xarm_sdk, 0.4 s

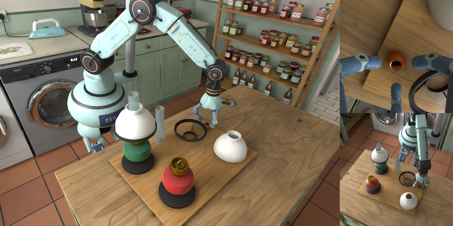R 462 274 48, 0 2 -100, 1 -100 -2, 50, tips 0 -33 135, 29 17 135, -29 17 135. Base. Camera 931 -365 633, -62 53 -58, 63 77 4
arm.set_servo_cartesian([461.8, 274.2, 48.5, -179.1, -0.1, 0.6])
arm.set_gripper_position(302)
arm.move_thumb(0.0, -32.9, 135.2)
arm.move_index(29.1, 16.5, 135.0)
arm.move_middle(-29.0, 16.6, 134.9)
base.move(0.0, 0.0, 0.0)

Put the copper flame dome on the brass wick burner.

arm.set_servo_cartesian([460.2, 272.9, 20.0, -179.1, -0.1, 0.6])
arm.set_gripper_position(181)
arm.move_thumb(0.0, -26.8, 132.0)
arm.move_index(20.7, 12.0, 129.6)
arm.move_middle(-21.7, 12.1, 129.9)
base.move(0.1, 0.0, 0.0)
